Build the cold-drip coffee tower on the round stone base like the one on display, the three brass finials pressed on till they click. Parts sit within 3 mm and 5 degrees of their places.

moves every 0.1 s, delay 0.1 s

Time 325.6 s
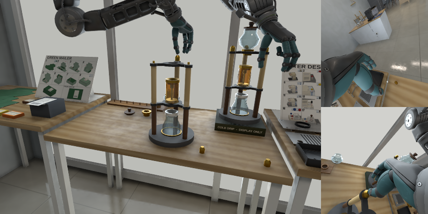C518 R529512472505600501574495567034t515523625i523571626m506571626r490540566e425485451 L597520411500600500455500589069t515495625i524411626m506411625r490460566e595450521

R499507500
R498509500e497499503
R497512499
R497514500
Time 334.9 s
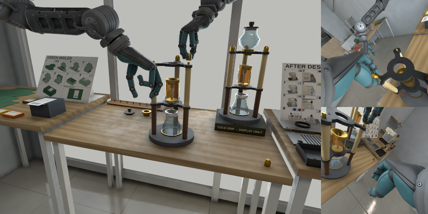C518 R494540394500600500600500504034t515523624i523571626m506571626r490540566e388479426 L533514434499600493574506567013t516469625i524442625m506439626r490457556e607431514

hold
hold
L500501500
L500502501499500500500
L500503501e501498498
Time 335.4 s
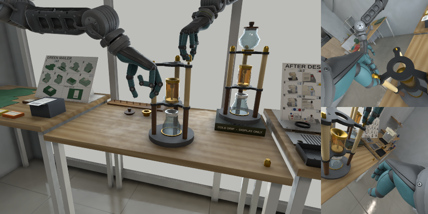C518 R494540394500600500600500504034t515523624i523571626m506571626r490540566e388479426 L533515434499600492574506566013t516469625i524442625m506439626r490457556e607432514

L500504501
L500504499
L499504500
hold
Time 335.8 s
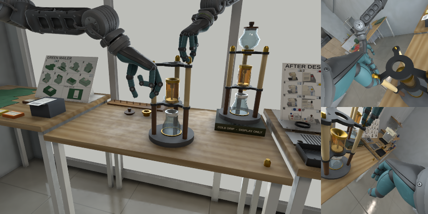C518 R494540394500600500600500504034t515523624i523571626m506571626r490540566e388479426 L533517434499600492574506566013t516469625i524442625m506439626r490457556e607432513

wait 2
L500501500
L501502500500500501500t499487496i499505498m500509496
Lt500495499i500502500m500503499
Lt500501500i500499500m500499500
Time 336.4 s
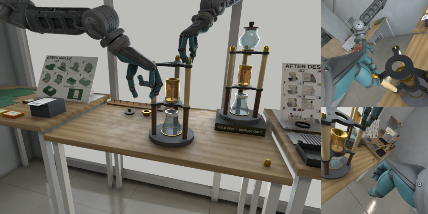C518 R494540394500600500600500504034t515523624i523571626m506571626r490540566e389479426 L533518434498600492574507566014t515469625i524442625m506439626r490457556e607432513

Lt500503500i500497500m500497500
Lt500505500i500495500m500495500
Lt500509499i500488499m500489499r500502504
Lt500506500i499490500m500492500r500501505
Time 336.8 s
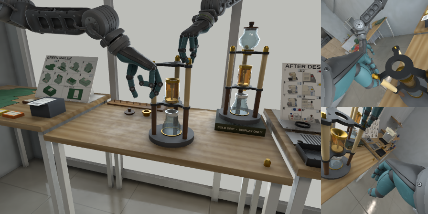C518 R494540394500600500600500504034t515523624i523571626m506571626r490540566e389479426 L533518434498600492574507566020t515472625i524438625m506436626r490457556e607432513

Lt500503500i499494500m500496500r500501505
L499499500r500501506
L498492499t500499500
L497484497r500501504
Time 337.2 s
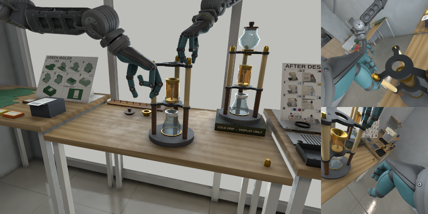C518 R494540394500600500600500504034t515523624i523571626m506571626r490540566e389479426 L533518434498600492574507566035t515478625i523429625m506429626r490459562e607432513

L495483493
L492488490
L491494491
L494499494
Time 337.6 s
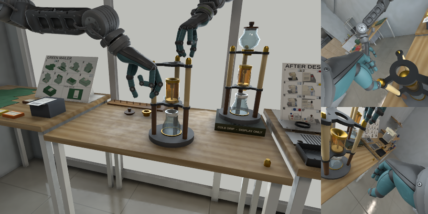C518 R494540394500600500600500504034t515523624i523571626m506571626r490540566e388479426 L530512432498600492574507566034t515478625i523429625m506429626r490460566e608432512

L497501497
L499500499
hold
hold
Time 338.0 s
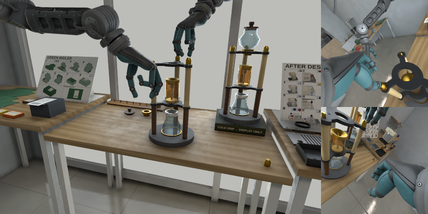C518 R494540394500600500600500504034t515523624i523571626m506571626r490540566e389479426 L529511430498600492574507566034t515478625i523429625m506429626r490460566e607434510

L499502500
L499504501
L500506501
L501508502
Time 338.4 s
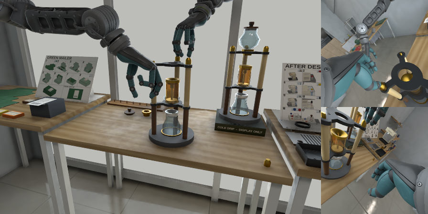C518 R494540394500600500600500504034t515523624i523571626m506571626r490540566e389479426 L528512430498600492574507566033t515477624i523429625m506429626r490460566e607434510

L502510502
L502512502
L503514502t500503501
L502516503
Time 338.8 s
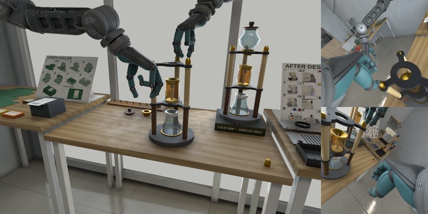C518 R494540394500600500600500504034t515523624i523571626m506571626r490540566e389478426 L529513430498600492575507566029t514473623i523429625m506429626r490460566e607435510

L502516503t501508502
Lt502511503
L501510502t503514504
L500506502t503516504
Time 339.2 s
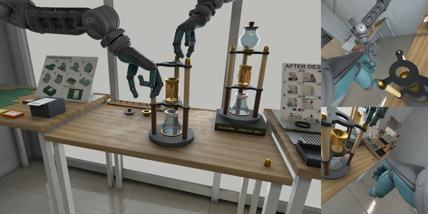C518 R494540394500600500600500504034t515523624i523571626m506571626r490540566e389479426 L529513431499600492575507566025t513469622i523429625m506429626r490460566e607435510

L499502500t503516504
L499500499t502512502
L499498500
L500496501t501503500
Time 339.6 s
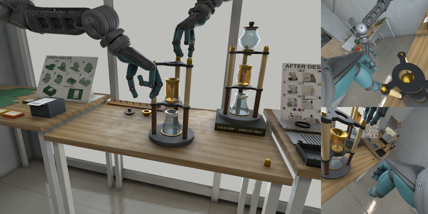C518 R494540394500600500600500504034t515523624i523571626m506571626r490540566e388479426 L528512430499600492574506566040t516484626i523429625m506429626r490460566e607435510

Lt500496499
Lt499492499
Lt499493499
hold
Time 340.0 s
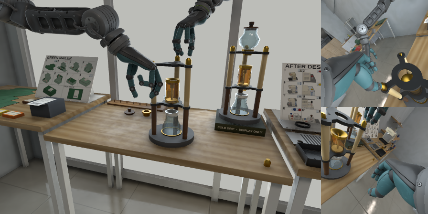C518 R494540394500600500600500504034t515523624i523571626m506571626r490540566e388479426 L528511431498600492574507566037t516481625i523429625m506429626r490460566e607434510

hold
Lt499499500
hold
L503498497500498500500
L508495493500496500500
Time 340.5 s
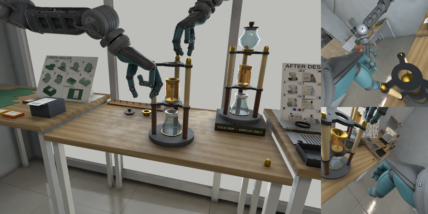C518 R494540394500600500600500504034t515523624i523571626m506571626r490540566e388479426 L528511431498600492574507566034t515478625i523429625m506429626r490460566e607434510

L517498485501493500500
L527504476502489500500
L536509467502483500500
L542511462502479500500
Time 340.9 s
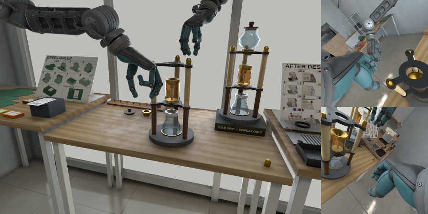C518 R494540394500600500600500504034t515523624i523571626m506571626r490540566e388479426 L535511424499600493567506574034t515478625i523429625m506429626r490460566e608433509

L545512460503476500500
L547513459503475500500
L544512463503477500500
L539510469502480500500
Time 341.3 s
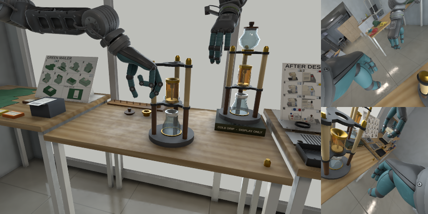C518 R494540394500600500600500504034t515523624i523571626m506571626r490540566e388479426 L554516407500600497538503592034t515478625i523429625m506429626r490460566e607438505

L530508478501485500500e498507489
L521506486501489499500e499504492
L512504493
L504502498500498500500
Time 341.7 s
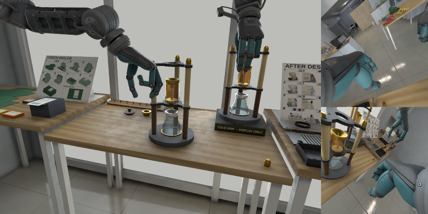C518 R494540394500600500600500504034t515523624i523571626m506571626r490540566e388479426 L568519397500600500515500599034t515478625i523429625m506429626r490460566e606441500

L500500500
hold
L500500500
B500500494
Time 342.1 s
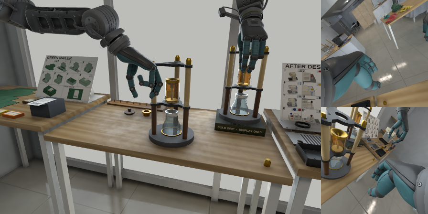C518 R494540394500600500600500504034t515523624i523571626m506571626r490540566e389479426 L569519397500600500514500599034t515478625i523429625m506429626r490460566e606441499

B500500482
B500500468
B500500454
B500500442
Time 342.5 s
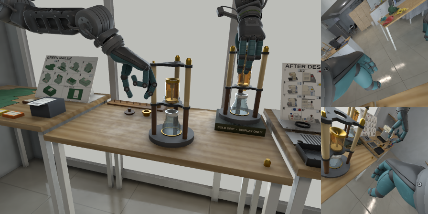C518 R488540393500600500600500497034t515523624i523571626m506571626r490540566e386479430 L563520390500600500520500598034t515478625i523429625m506429626r490460566e607441493

B500500434
B500500429
B500500426
B500500427
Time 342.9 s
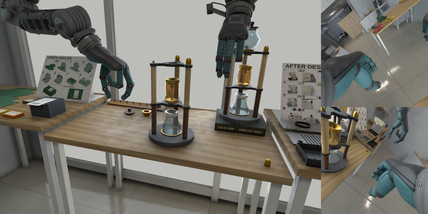C518 R472540391500600500597500477034t515523624i523571626m506571626r490540566e380479447 L545520374500600500539500592034t515478625i523429625m506429626r490460566e608441467

B500500432
B500500440
B500500450
B500500463
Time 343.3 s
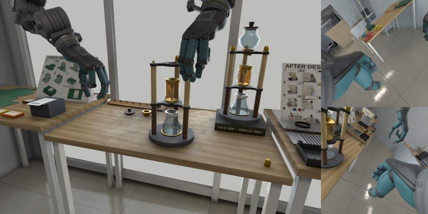C518 R456540393500600500591500459034t515523624i523571626m506571626r490540566e376479467 L524520362500600500556500583034t515478625i523429625m506429626r490460566e604441440

B500500477
hold
hold
L501500500500499500500 B500500500
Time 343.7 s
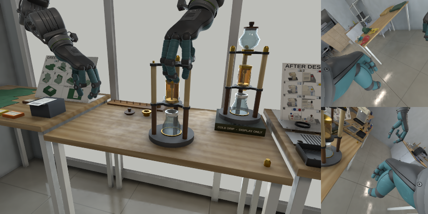C518 R451540394500600500588500453034t515523624i523571626m506571626r490540566e376479475 L517520359500600500561500579034t515478625i523429625m506429626r490460566e601441430

L506503502500496500500
L513506505500492500500
L526512511500486500500
L537516514499480500500
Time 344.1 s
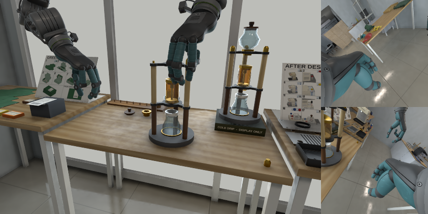C518 R451540394500600500588500453034t515523624i523571626m506571626r490540566e376479475 L521521361500600500554500584034t515478625i523429625m506429626r490460566e602441432

L545522518499475500500
L550524519499473500500
L551525520499471500500
L549525520499471500500
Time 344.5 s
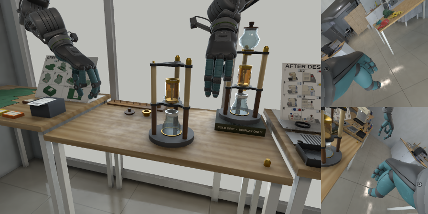C518 R451540394500600500588500453034t515523624i523571626m506571626r490540566e376479475 L541531368500600499520501598034t515478625i523429625m506429626r490460566e607439443

L547526521499471500500
L547527521499471500500e502500513
L545528522499470500500
L544530522499470499500
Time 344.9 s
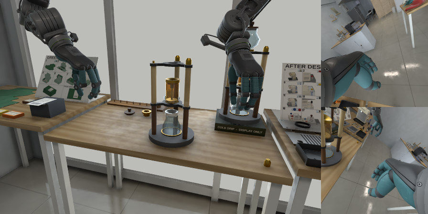C518 R451540394500600500588500453034t515523624i523571626m506571626r490540566e376479475 L562542377501600497477503597034t515478625i523429625m506429626r490460566e608438451

L542532523499471499500
L542534522499471499500
L541538522500471499500
L540542522500471499500
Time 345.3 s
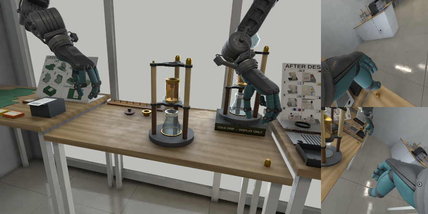C518 R451540394500600500588500453034t515523624i523571626m506571626r490540566e376479475 L581556386503600497438504579034t515478625i523429625m506429626r490460566e606443456

L537547521499472499500e479531504
L532550518499473499500
L524549513500477499500
L516546508500481499500
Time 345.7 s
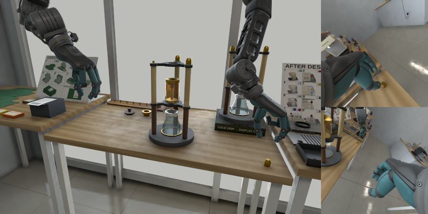C518 R451540394500600500588500453034t515523624i523571626m506571626r490540566e376478475 L596576395505600497412505547034t515478625i523429625m506429626r490460566e598456459

L509535504500486499500
L503524501500491499500
L502512499
L500504500500499500500
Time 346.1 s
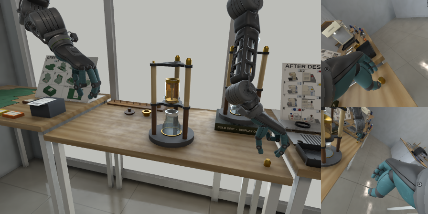C518 R451540394500600500588500453034t515523624i523571626m506571626r490540566e376478475 L600590396506600498405506531034t515478625i523429625m506429626r490460566e585469456

hold
L500499500
L500500499
L500506498
L500513498
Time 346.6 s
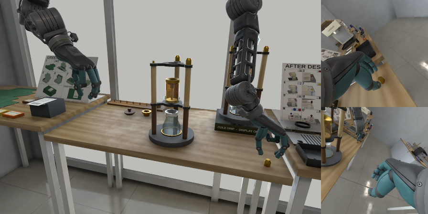C518 R451540394500600500588500453034t515523624i523571626m506571626r490540566e376478475 L600590396506600498405506530034t515478625i523429625m506429626r490460566e584470456

L499516498
L501515499t500494500i500505500m500506500
L501511499
L501507500t500494500i500505500m500506500
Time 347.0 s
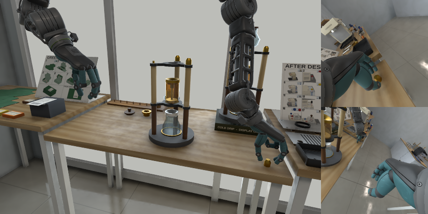C518 R451540394500600500588500453034t515523624i523571626m506571626r490540566e376478475 L600596396506600498405506530031t515476625i523430625m506430626r490460566e578473452

L500503500t500494500i500505500m500506500
Lt500495500i500505500m500506500
L500500500t500494500i500505500m500506500
Lt500499499i500505500m500500499
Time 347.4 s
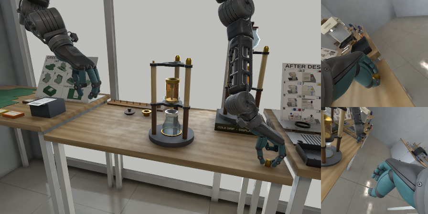C518 R451540394500600500588500453034t515523624i523571626m506571626r490540566e376478475 L600598396506600498405506530018t515470625i523437625m506437626r490460566e576475451

Li500505500
Lt501491498i500502499m500505498
Lt501484496i499503498m499509497r500500497
L500499499t502482496i499504498
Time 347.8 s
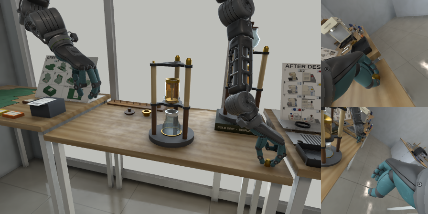C518 R451540394500600500588500453034t515523624i523571626m506571626r490540566e376478475 L600598396506600498405506530016t515470625i524441626m507438625r490460566e576475451

L497495499t501484496m499509497r500500497
L492489497i499506498m500509497r500500497e511494503
L481484493i499507498r500500497
L469481487500501500500t501485495m500510496r500500497
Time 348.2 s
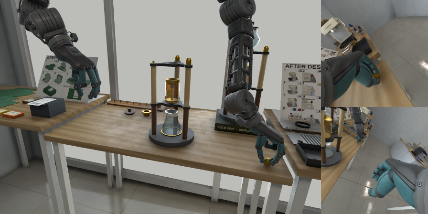C518 R451540394500600500588500453034t515523624i523571626m506571626r490540566e376478475 L598596395506600498405506530014t515468625i524439625m506438626r490460562e578473452

L457478483500508500500r500500497
L450475481500516500500t501484495
L448473480500520500500t501482494i498507497m500511495r500499498e509493499
L448472479500521500500t501481493i498508497m500512495r500499498e508494495
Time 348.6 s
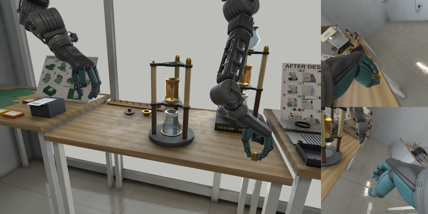C518 R451540394500600500588500453034t515523624i523571626m506571626r490540566e376479475 L581587388506600498409506541014t515468625i524440625m506438626r490460559e581471454

L448472479500523500500e507494494
L448472481500524501500r500499499e506495493
L447471481500525501500e505495492
L448471481500526500500e504495490
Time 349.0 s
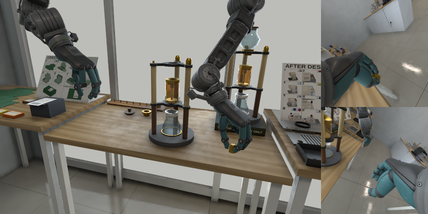C518 R451540394500600500588500453034t515523624i523571626m506571626r490540566e376479475 L559575380505600496428506569014t515468625i524440625m507438626r490459557e584469451

L447471482500526500500r500499499e502496488
L447471483500526501500e501496486
L446471484500526501500e500497484
L447471485500526500500e497498482
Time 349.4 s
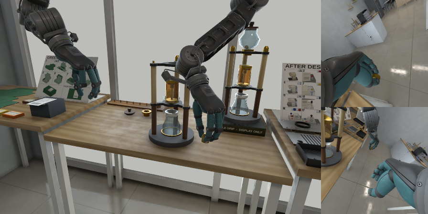C518 R451540394500600500588500453034t515523624i523571626m506571626r490540566e376479475 L536562372503600495459506591014t515468625i524440625m507438626r490457556e585467446

L446472485500526500500e494499481
L445473486500525501500e492499478
L444475486500524501500e488500475
L445476487500523501500e485500474
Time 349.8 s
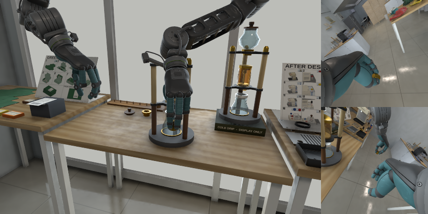C518 R451540394500600500588500453034t515523624i523571626m506571626r490540566e376479475 L512550366501600494496506600014t515468625i524440625m507438626r490457555e583467438

L449480488500521500500e484500475
L457484490500518500500
L469489493500513500500
L480492496500509501500
